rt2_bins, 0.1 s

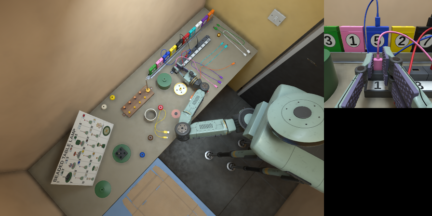R 760 -190 64, 97 -25 -8, -25 -97 0, 16. Base. Camera 564 418 1440, 10 -21 -97, -87 -49 1

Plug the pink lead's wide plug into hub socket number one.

0 128 128 128 128 128 128 199 128 128 128
